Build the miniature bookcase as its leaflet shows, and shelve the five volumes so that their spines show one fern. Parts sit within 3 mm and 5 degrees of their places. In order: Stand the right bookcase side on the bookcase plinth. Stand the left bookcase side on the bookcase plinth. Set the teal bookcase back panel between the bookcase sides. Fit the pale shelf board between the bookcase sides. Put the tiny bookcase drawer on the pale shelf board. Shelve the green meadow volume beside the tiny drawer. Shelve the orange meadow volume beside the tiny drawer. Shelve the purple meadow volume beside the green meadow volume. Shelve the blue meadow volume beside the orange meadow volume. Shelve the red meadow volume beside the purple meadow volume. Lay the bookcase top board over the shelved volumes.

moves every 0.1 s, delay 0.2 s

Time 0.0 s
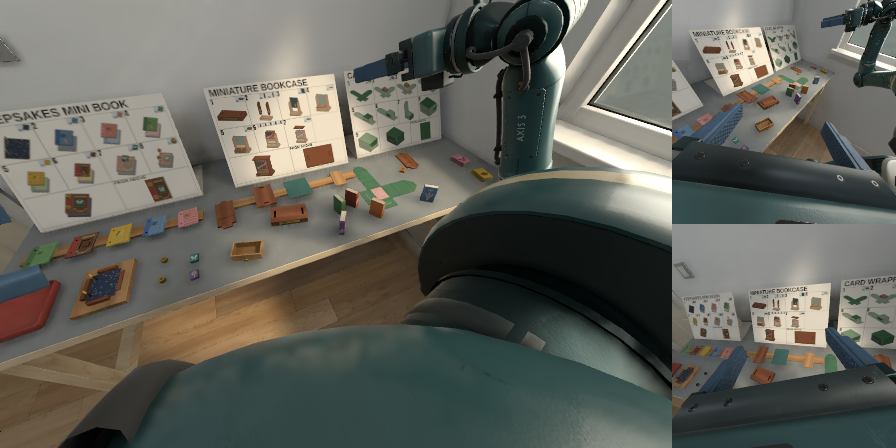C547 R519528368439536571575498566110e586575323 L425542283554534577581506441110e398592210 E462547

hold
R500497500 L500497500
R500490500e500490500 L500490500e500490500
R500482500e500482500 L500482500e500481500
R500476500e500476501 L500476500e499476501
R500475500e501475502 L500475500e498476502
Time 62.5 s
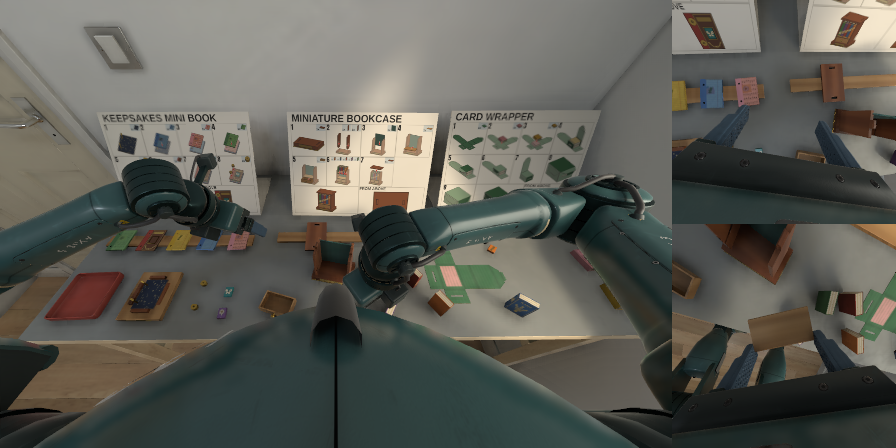C549 R517607292506599510584489553079e587557306 L448597330512589544596500473093e378563268 E500550

R480510501507517502500e469493508
R481513505508517503500e474495506
R482514509508516504500e479500503
R482516512509516506500e483508500
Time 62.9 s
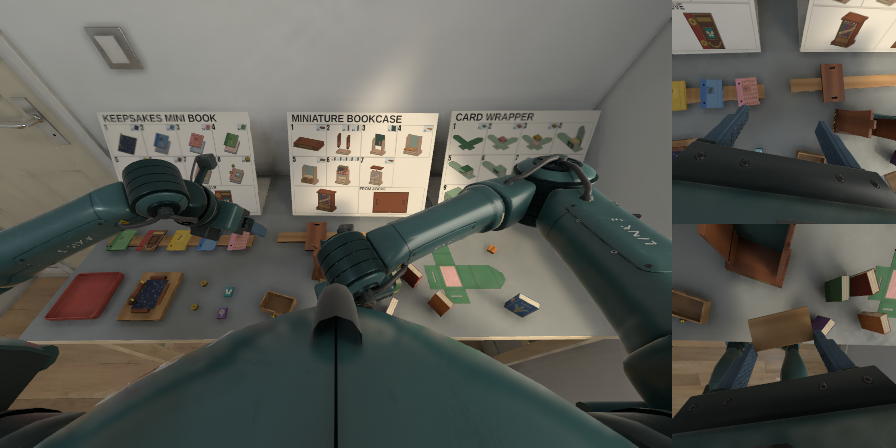C550 R509610290510598518595485529079e572553311 L448597330512589544596500473093e378564268 E500550

R483516512509516506500
R483516513509515506500
R484516513509515506500
R486517515508514505500
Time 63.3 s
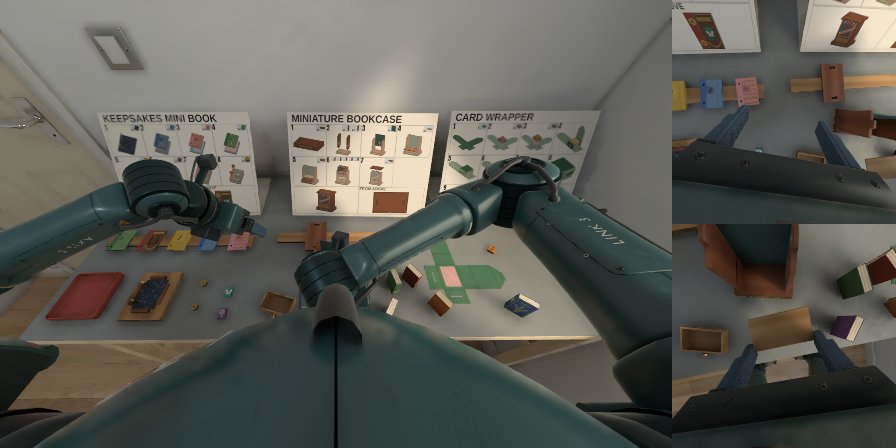C550 R501617294509596528599490504079e564556311 L448597330512589544596500473093e378564268 E500550

R489518515507512504500
R494515513504507503500
R498509509
R501504505
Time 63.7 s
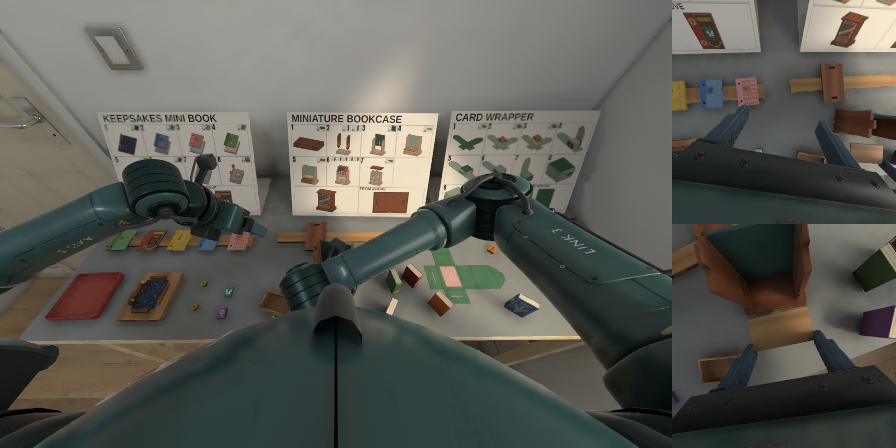C550 R495624300509593537599498483079e559562310 L448597330512589544596500473093e378564268 E500550

hold
hold
R500500500
hold
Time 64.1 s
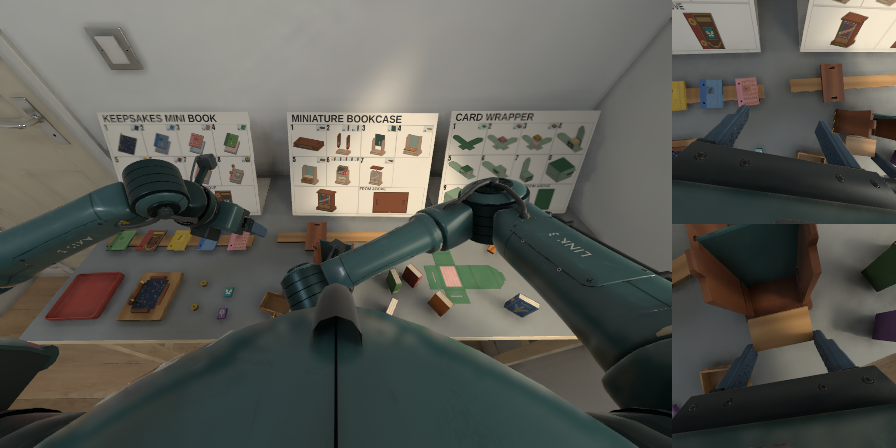C550 R495626302508592538598499481079e560563310 L448597330512589544596500473093e378564268 E500550

R500500502501500500500
R500500503
R500500503500499499500
hold
R500500500500500500500
hold
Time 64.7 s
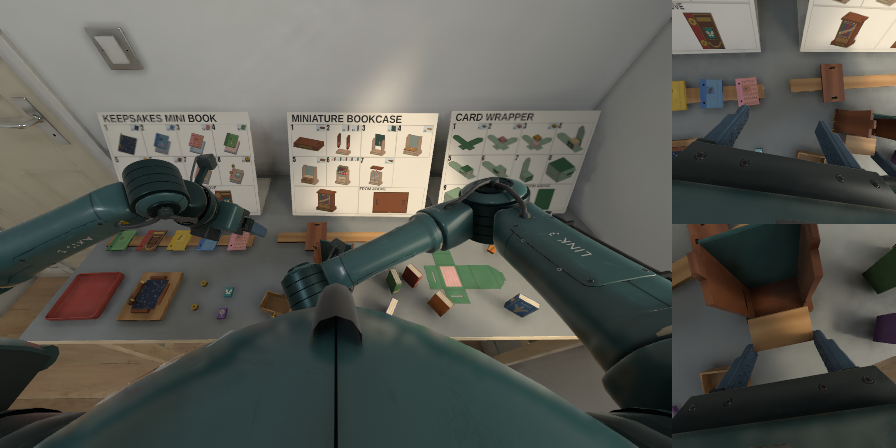C550 R495627303508592538598499481079e560562310 L448597330512589544596500473093e378564268 E500550

hold
R501500501
hold
R500500502
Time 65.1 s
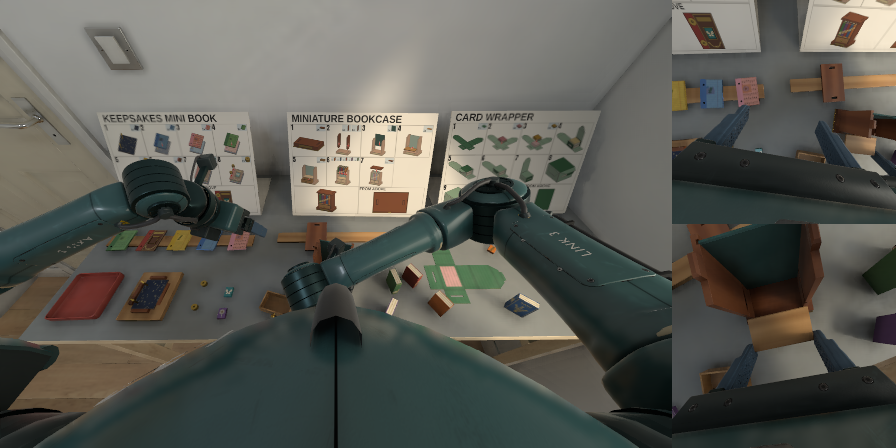C550 R495627303508592538598499481079e560562310 L448597330512589544596500473093e378564268 E500550

R500500503
R501500503
R501500503
R500501502
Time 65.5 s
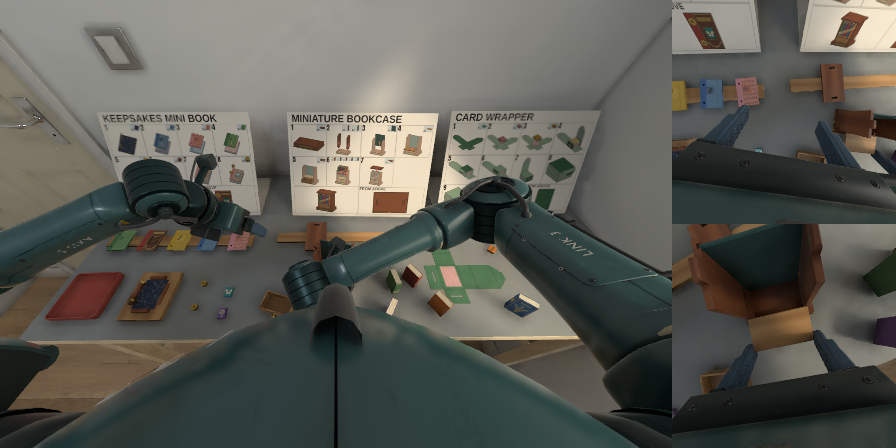C550 R495627304508592538598499481079e560562310 L448597330512589544596500473093e378564268 E500550

R500501502
R501501502
R501500503
R501500503
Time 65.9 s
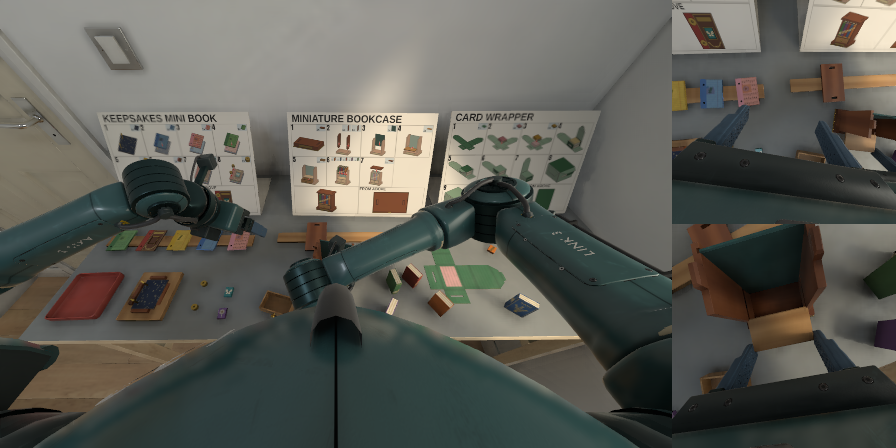C549 R495627305508592538598499481079e560562310 L448597330512589544596500473093e378564268 E500550

R500500503
hold
hold
hold
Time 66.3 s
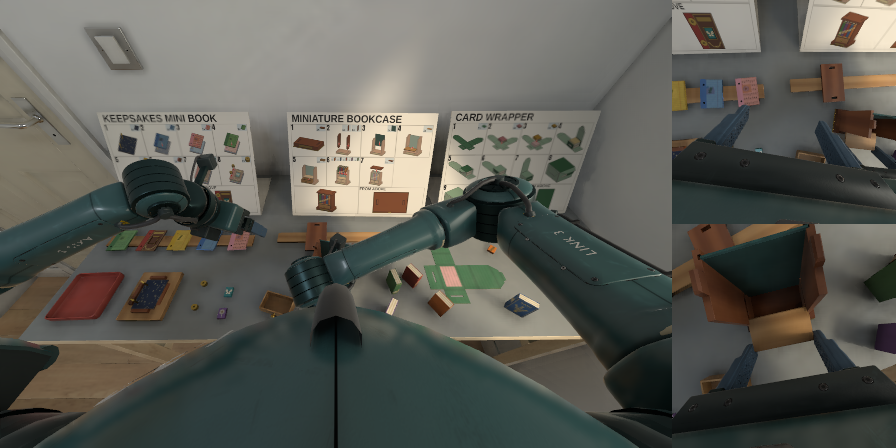C549 R495627306508592538598499481079e561562310 L448597330512589544596500473093e378564268 E500550

R501500503
R502500506
R502499507
R501499507
hold
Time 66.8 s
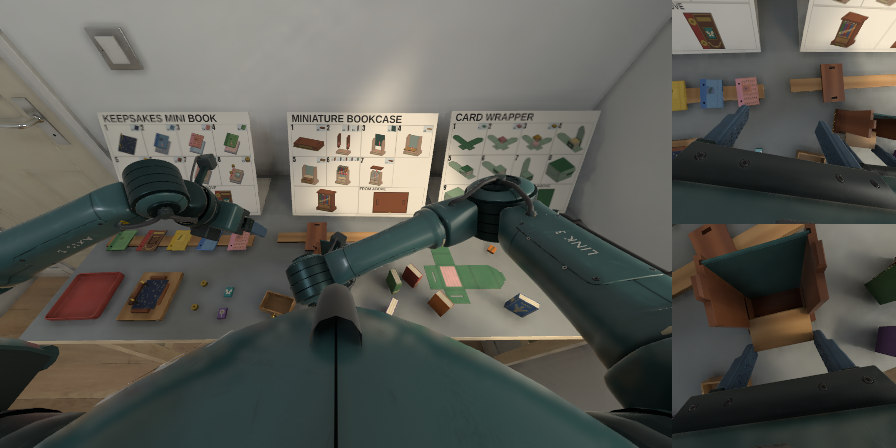C549 R496627308508592538598499481079e562561310 L448597330512589544596500473093e378564268 E500550

R500500502
hold
hold
R500500500500500500509
hold
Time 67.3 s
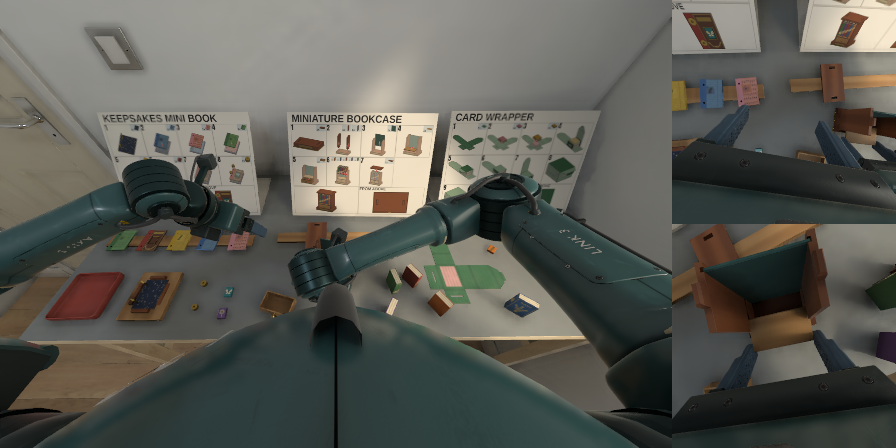C549 R496627309508592538598499481079e562561310 L448597330512589544596500473093e378564268 E500550

hold
hold
R500500498
R499500494
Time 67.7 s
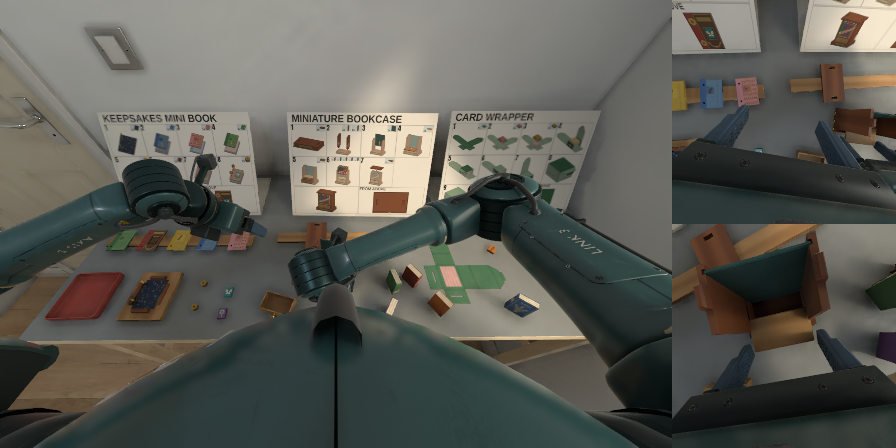C550 R496627309508592538598499481088e562561310 L448597330512589544596500473093e378564268 E500550

R498500491
R498500490
R499501492
hold
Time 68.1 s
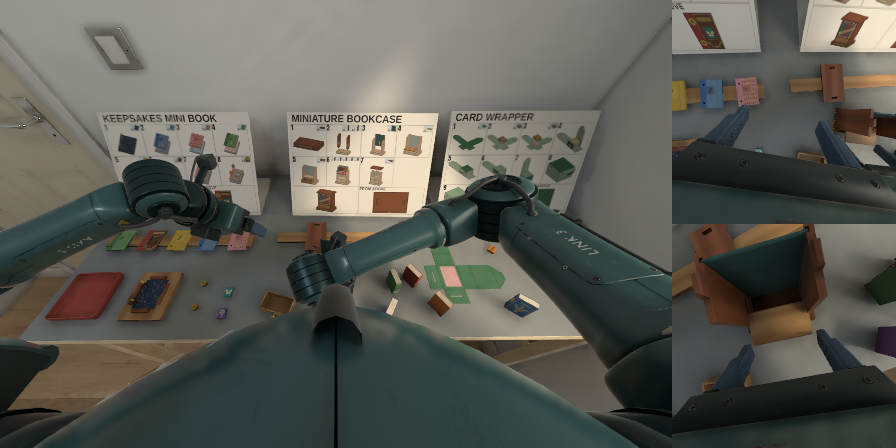C549 R496627307508592538598499481088e562561310 L448597330512589544596500473093e378564268 E500550

R500500499
hold
R500500500500500500460
R500500500500500500460
R500500500500500500461
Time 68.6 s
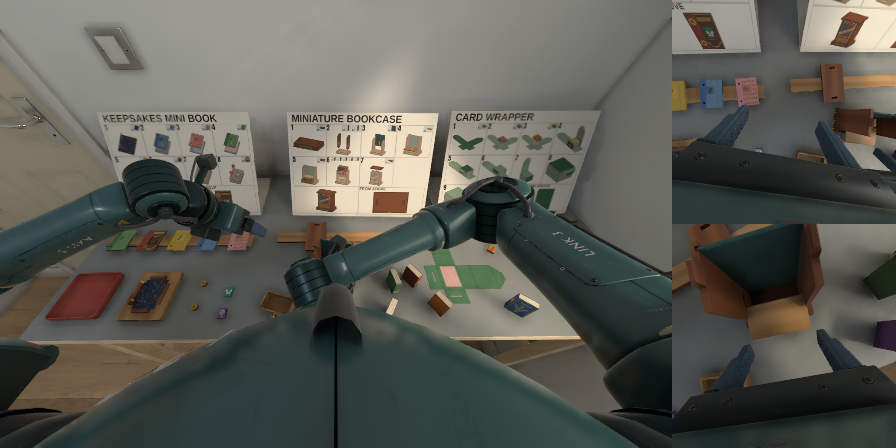C550 R495627305508592538598499481088e561562310 L448597330512589544596500473093e378564268 E500550

hold
hold
hold
hold
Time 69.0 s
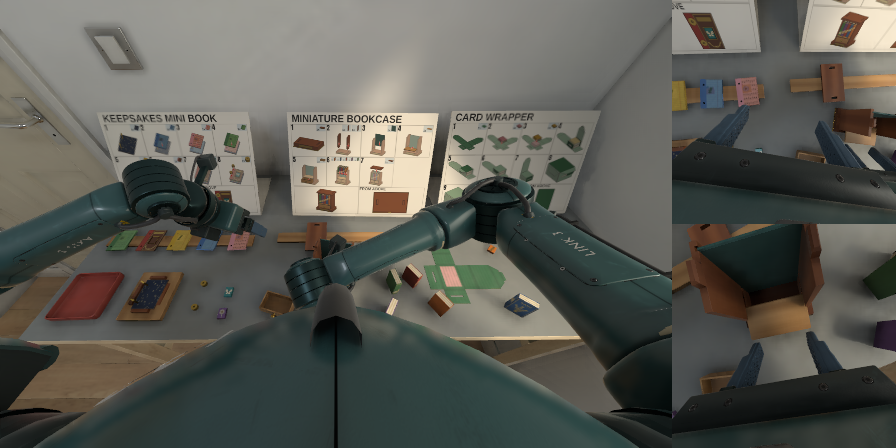C550 R495627305508592538598499481056e561562310 L448597330512589544596500473093e378564268 E500550

hold
R500500501
R500500502
R501500504
R501500506
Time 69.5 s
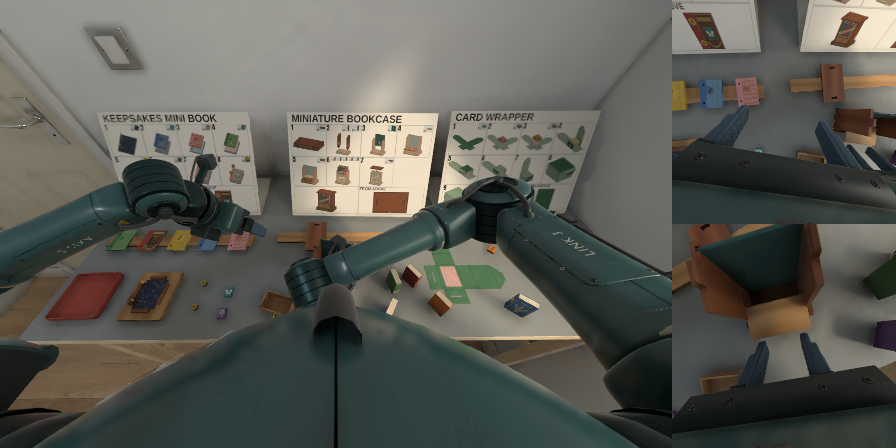C549 R495627305508592538598499481044e561562310 L448597330512589544596500473093e378564268 E500550

R501500508
R502500508
R502500508
R502500508
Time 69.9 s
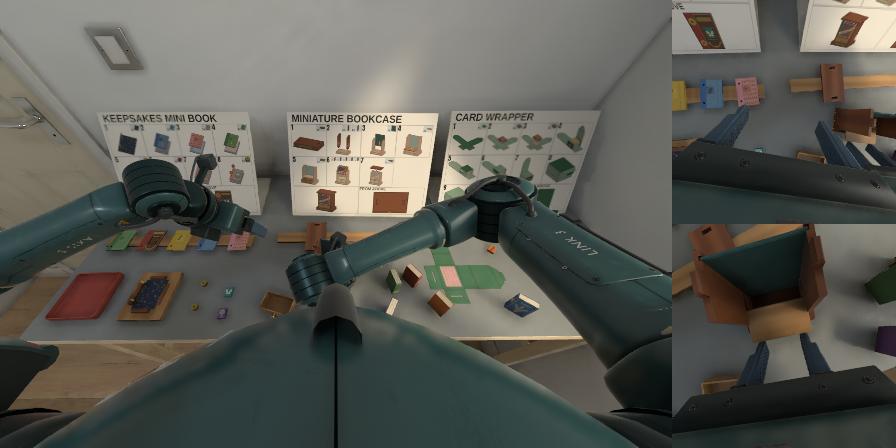C549 R496627308508592538598499481044e562562310 L448597330512589544596500473093e378564268 E500550

R501500508
R501500508
R501500507
R501500505e501494502
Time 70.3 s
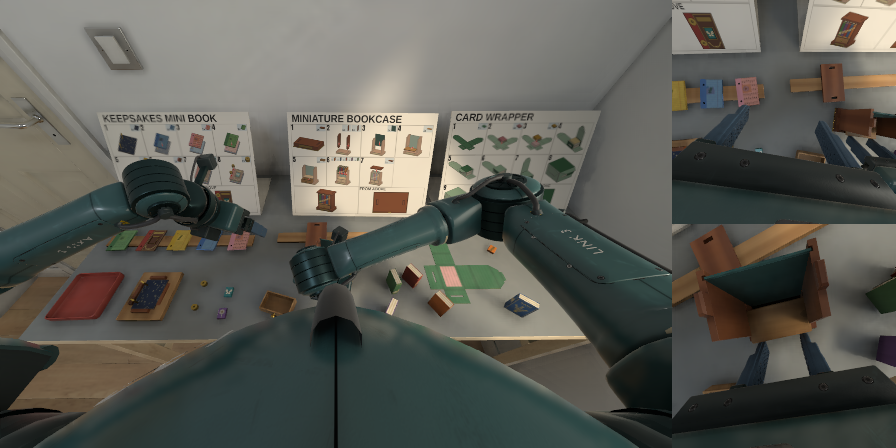C550 R496627311508592538598499481044e563561310 L448597330512589544596500473093e378564268 E500550

R501500502e500496501
hold
R500500498
R499499494
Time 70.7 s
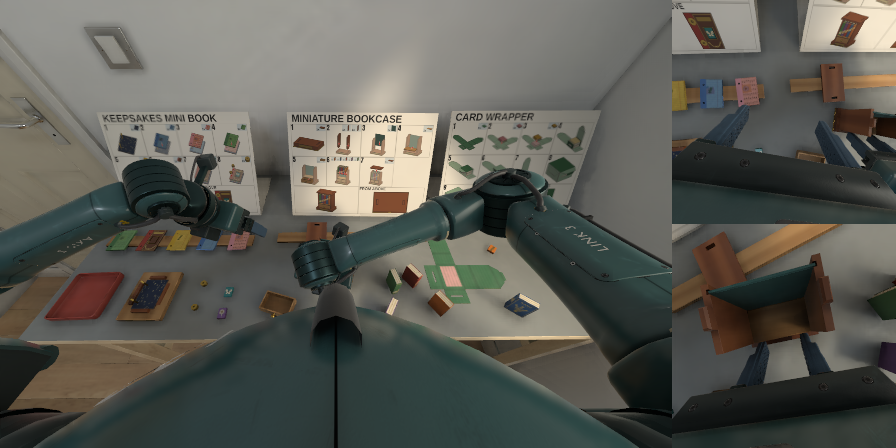C550 R497627313508592538598499481044e564559311 L448597330512589544596500473093e378564268 E500550

R498498492
hold
hold
hold
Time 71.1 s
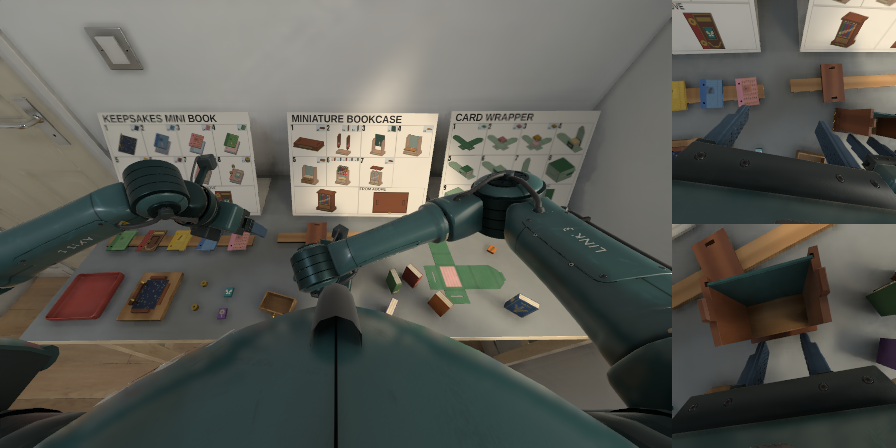C550 R496626311508592538598499481044e563560310 L448597330512589544596500473093e378564268 E500550

R499497496
R498491491
R497476490
R498461492
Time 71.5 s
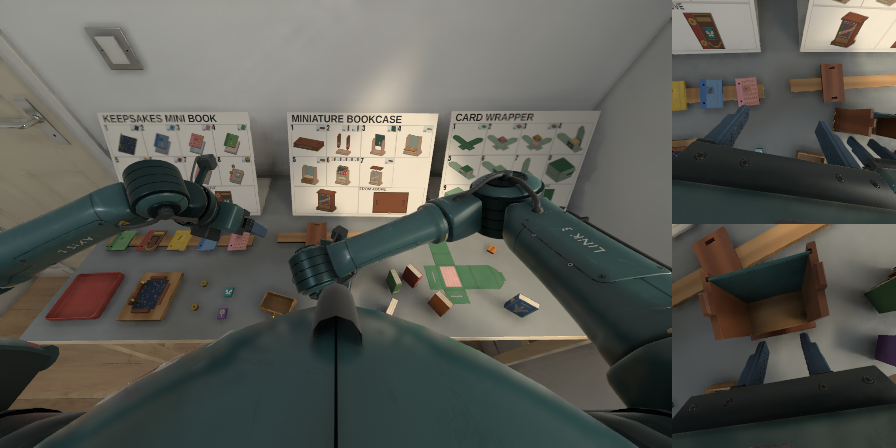C550 R496626310508592538598499481044e563560310 L448597330512589544596500473093e378564268 E500550

R499450495e498472507
R499450498e498461508
R499458500e498462506
R500471499e498470503
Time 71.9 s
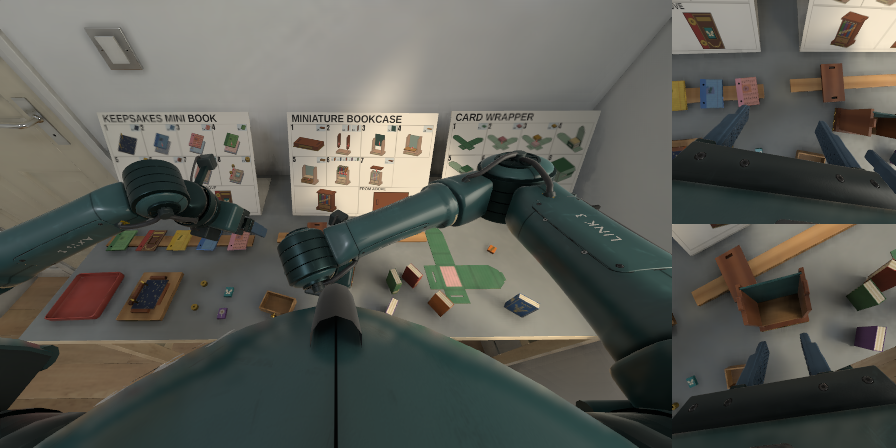C549 R496609307508592538598499481044e562553312 L448597330512589544596500473093e378563268 E500550

R500486499e498485501
Re498495500
R500500501
hold
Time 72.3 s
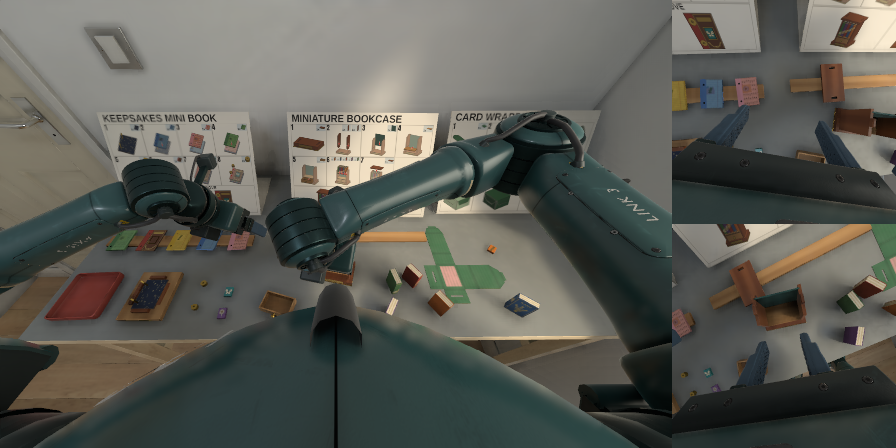C549 R496599307509592538598499481044e561541314 L448597330512589544596500473093e378564268 E500550

B499500500
B491495501
B479487502
B466479503
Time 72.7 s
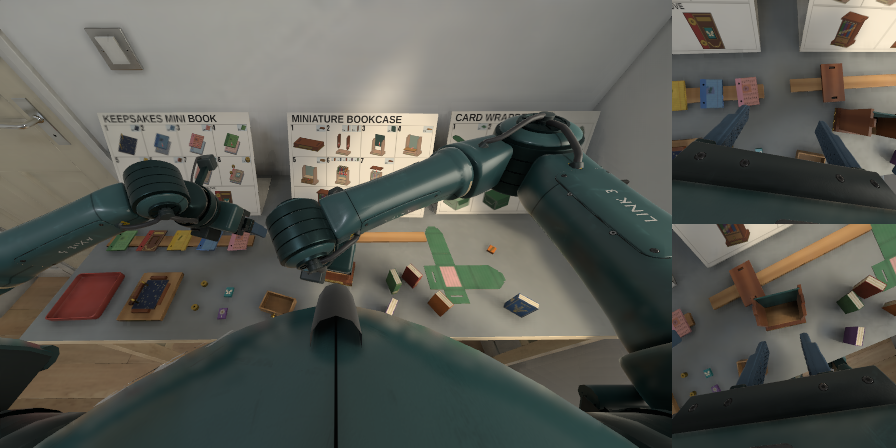C550 R496599307509592538598498481044e561541314 L448598330512589544596500473093e378564268 E500550

B460475504
B461475504
B470481503
B485491501
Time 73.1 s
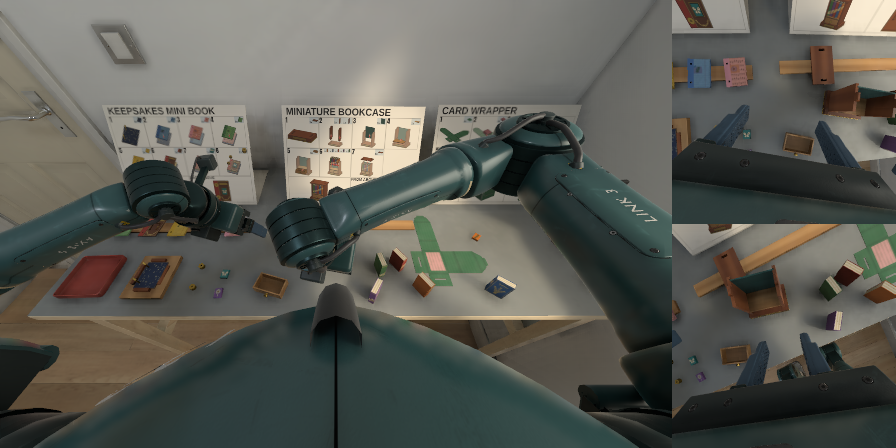C549 R496599307509592538598498481044e559541316 L448597330512589544596500473093e377564271 E500550

hold
hold
hold
hold
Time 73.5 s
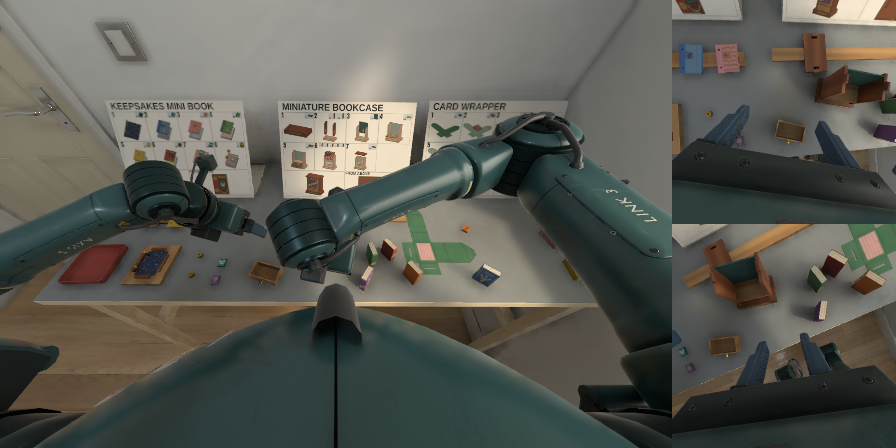C549 R496599307509592538598498481044e561541313 L448597330512589544596500473093e378564268 E500550

hold
hold
L501507495500500500495
L503515489
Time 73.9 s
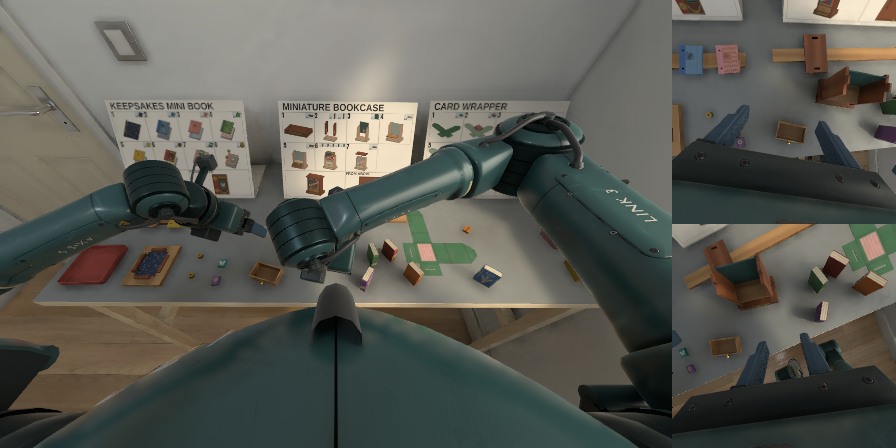C550 R496599307509592538598498481044e561541314 L448597330512589544596500473093e378564268 E500550

L505527481499501500500
L506536475498501501500
L508540471
L508539471498501500500
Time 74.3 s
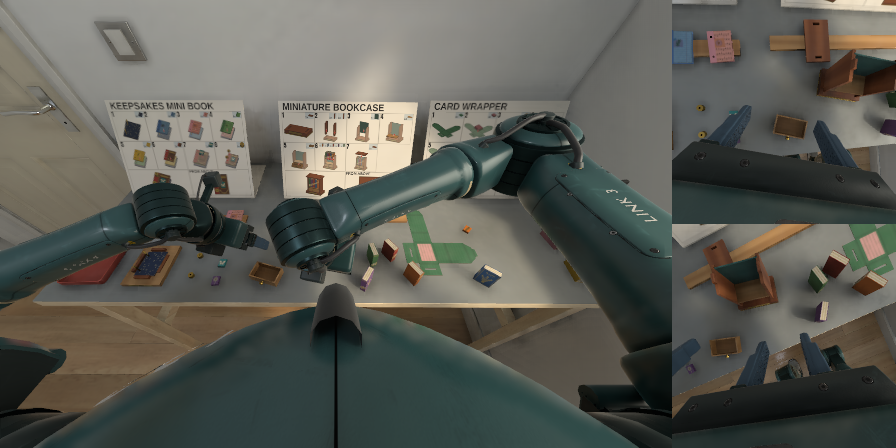C550 R496599307509592538598498481044e561541314 L450605324512590543596500473088e378565266 E500550

L506531477
L504521485
L502511492
hold
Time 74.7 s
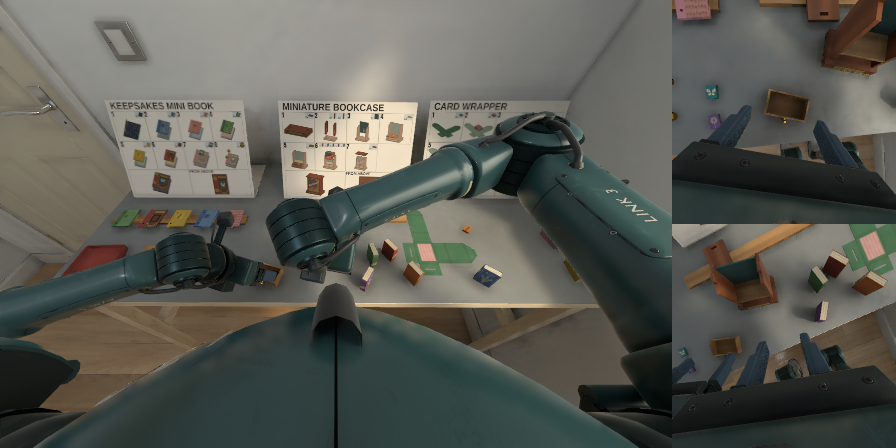C549 R496599307509592538598498481044e561541314 L452620314512590541596500472088e378571260 E500550

hold
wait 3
L500500501
hold
L500500501
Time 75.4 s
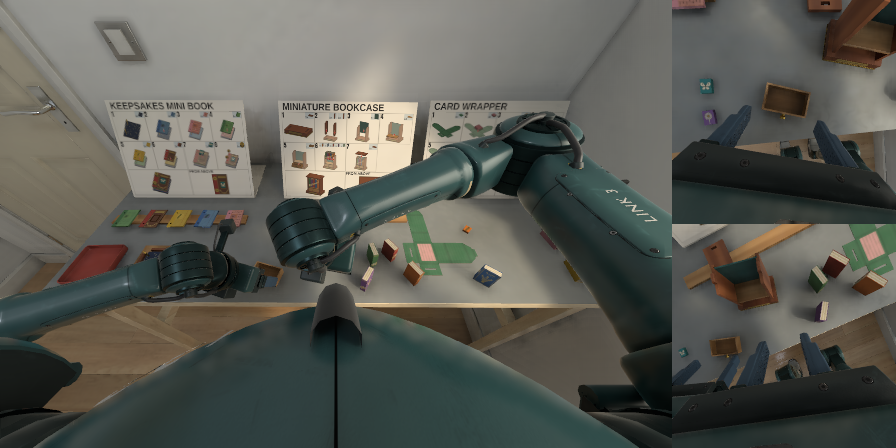C550 R496599307509592538598498481044e561541314 L453622313512591541596500472088e378572259 E500550

hold
hold
L502507503
L503514506
L503521505
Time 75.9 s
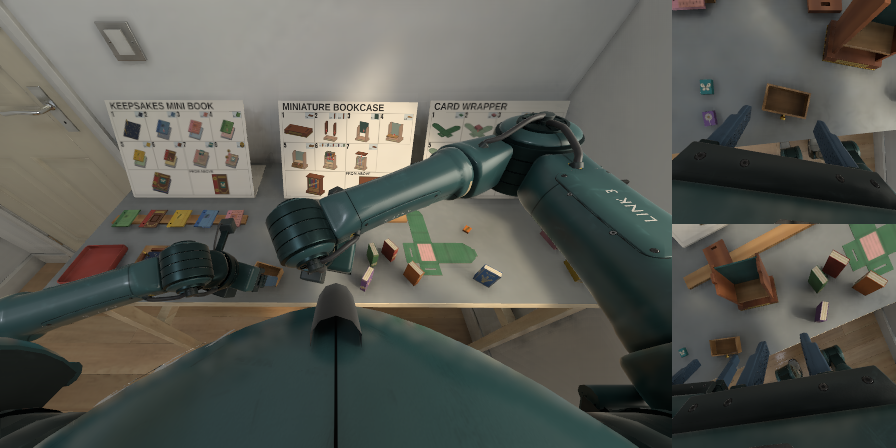C549 R496599307509592538598498481044e561541314 L453622314512590541596500472088e378572259 E500550

L501523502
L500519499
L500511500
hold
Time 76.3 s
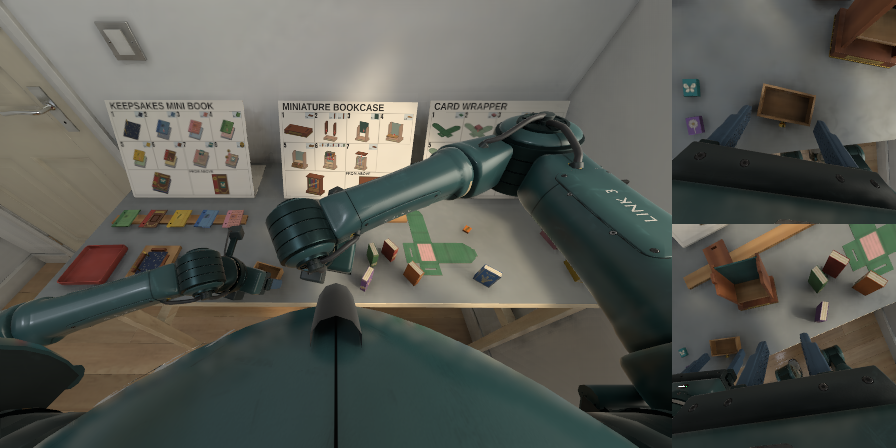C550 R496599307509592538598498481044e561541314 L454630315512591541596500472088e380575259 E500550

hold
hold
L500500500500500501483
hold
hold
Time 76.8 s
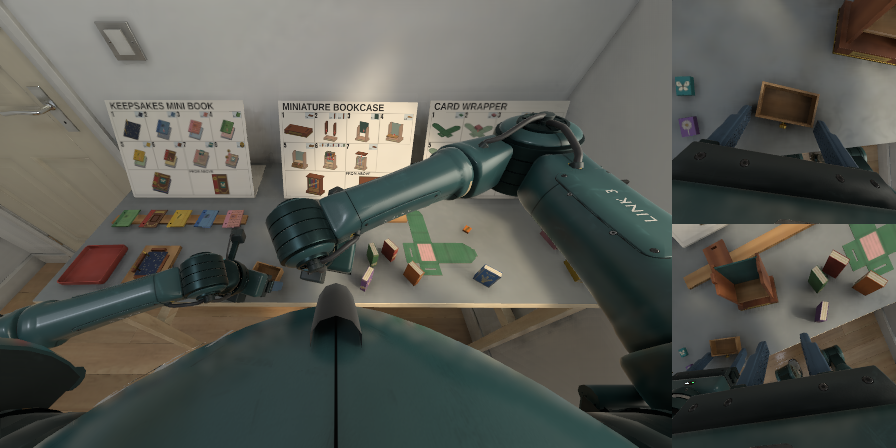C549 R496599307509592538598498481044e561541314 L454632315512591541596500472088e380576259 E500550

hold
hold
hold
hold
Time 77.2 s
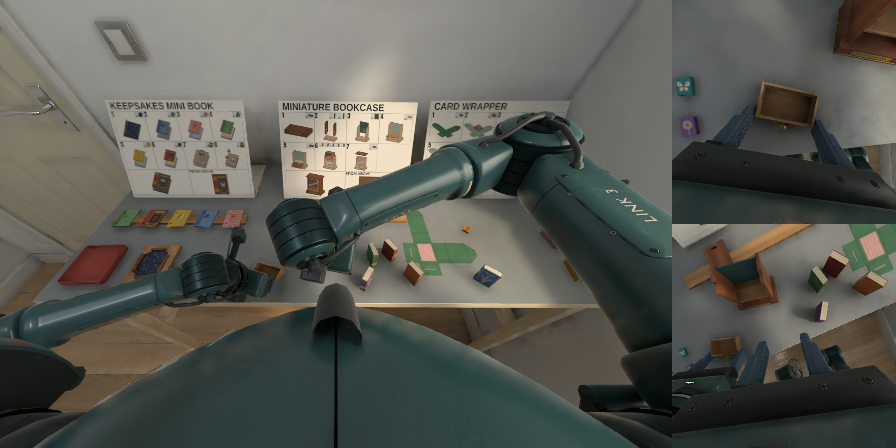C549 R496599307509592538598498481044e561541314 L454632315511591541596500472076e381577259 E500550

hold
L500496500500500500496
L500488500
L500478500
L500471500e496488507
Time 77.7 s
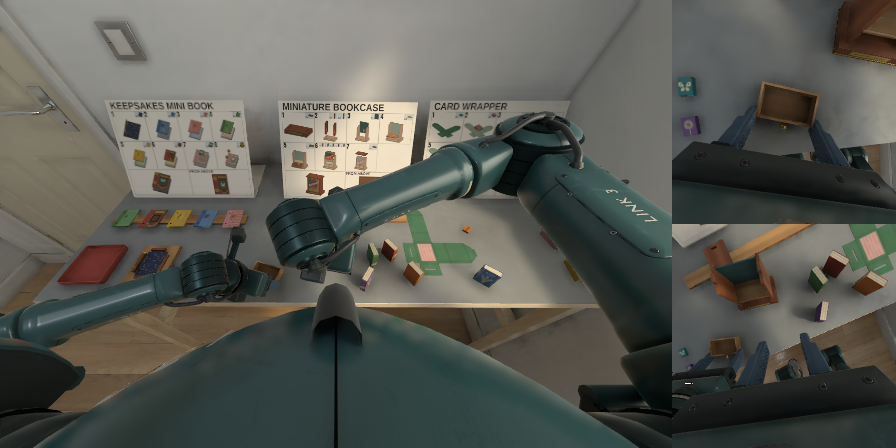C550 R496599307509592538598498481044e561541314 L454631315511591541596501472073e381576259 E500550

L501475501
L500487500
L500497500
hold
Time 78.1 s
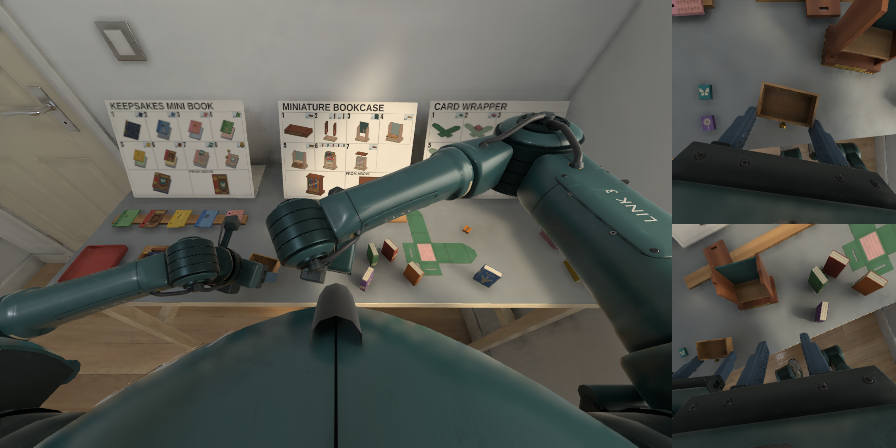C549 R496599307509592538598498481044e561541314 L454621315511591541596501472073e379573261 E500550

hold
R506497506500498500500 L508499502500499500500
R513495513501496500500 L518498504
R523492523501493500500 L532497506500498500500
R530491531501490500500 L543498507499496500500
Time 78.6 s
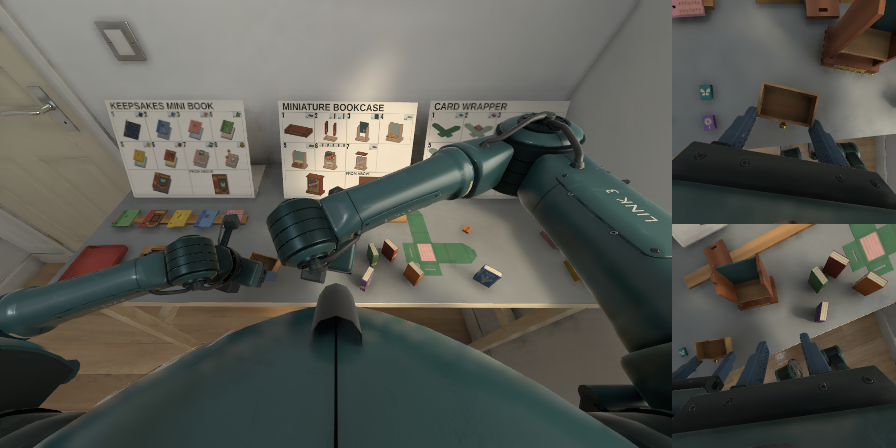C549 R496599308508592538598498482044e562541314 L455621316511591541596500473073e380573262 E500550

R534490536502489501500 L549501509500496500500
R536492536502488501500 L548505510500496500500
R536495536502488500500 L540512510500497500500
R536497537502488500500 L532516510500498500500
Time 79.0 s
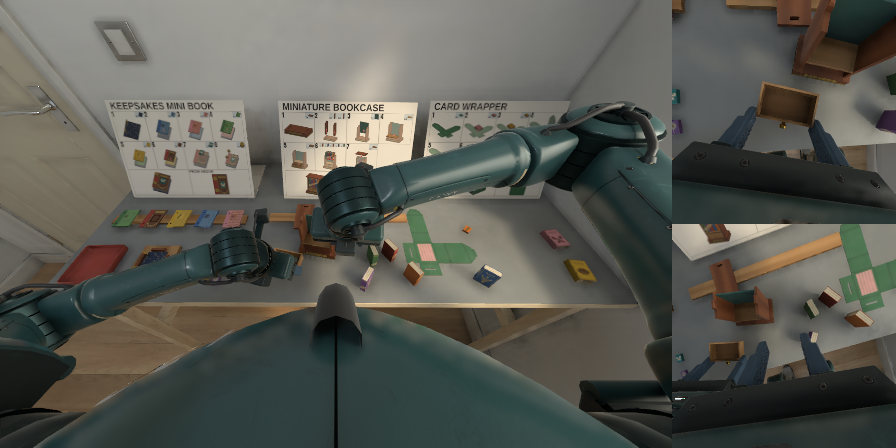C550 R507595320503591541600499495044e580537311 L471620319510591540597500477073e395584274 E500550

R536500537502488500500 L518515509
R536502536502488500500e535498477 L507510507
R536505536502489500500 L501505504
R533507534502489501500
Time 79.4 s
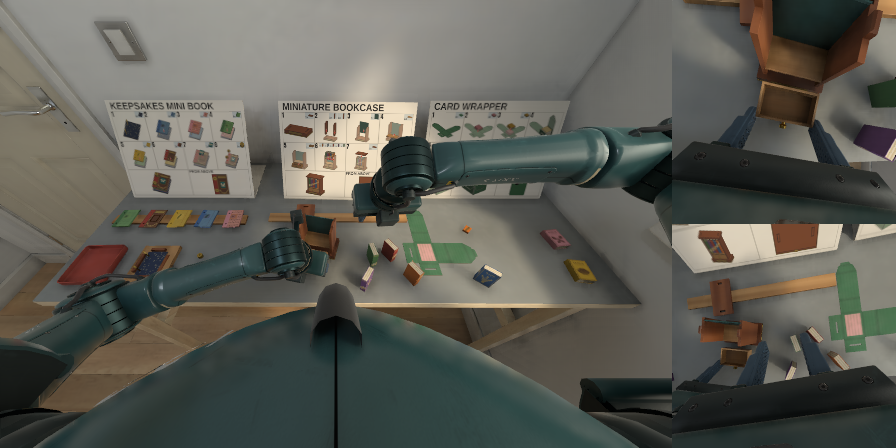C550 R522594335495590542599500512044e599536302 L484626323508591540598500480073e409591280 E500550

R527507526502491501500
R518505518501494500500
R508502509
R502501503
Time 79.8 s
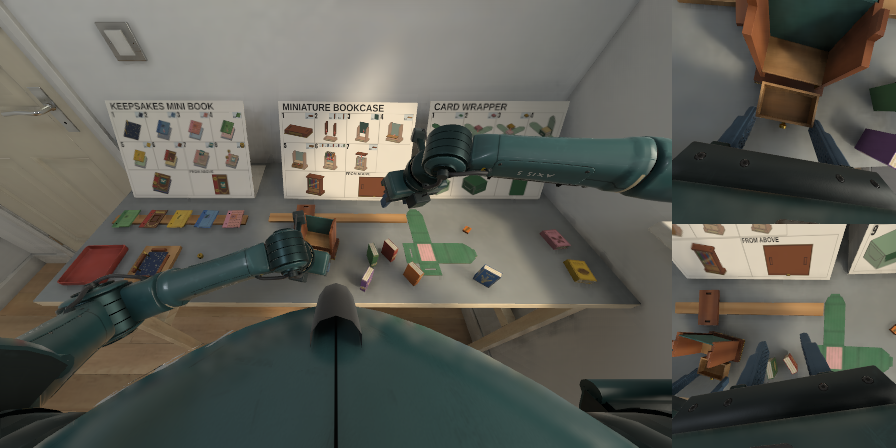C550 R535597349488589543596500527044e610537294 L485627324508591541598500480073e409591280 E500550

hold
hold
L500500502
L500501504
L500501505
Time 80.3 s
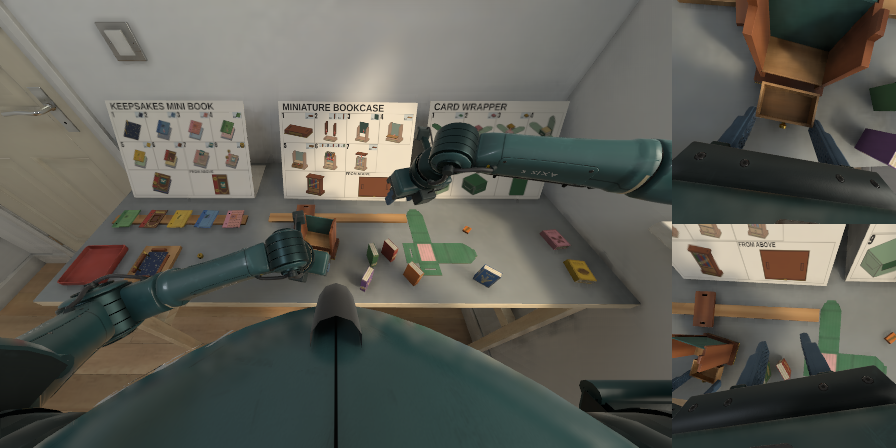C549 R537598351487589543596500529044e611538293 L485627324508591541598500480073e409591280 E500550

L500501505501501500500
hold
hold
hold
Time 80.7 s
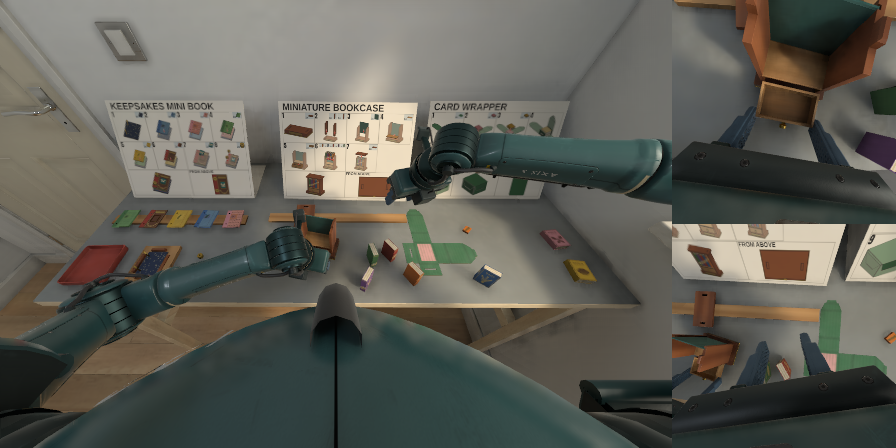C550 R537598351487589543596500529044e611538293 L485628326508591541598500479073e409591280 E500550

L500501501
hold
L500502501
L501502502
L501502503
